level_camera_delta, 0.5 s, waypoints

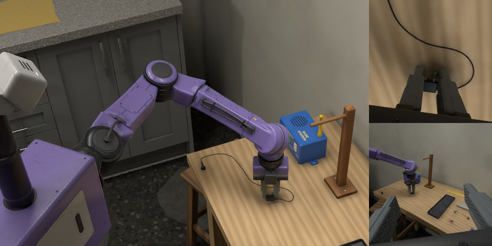R -146 956 624, 62 7 78, 77 -24 -59, 94. L 136 1314 1195, 0 100 0, 100 0 -9, 23. Camera 1339, -5 65 75, 100 8 0

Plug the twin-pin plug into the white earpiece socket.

R500500500 L505511496500556500478
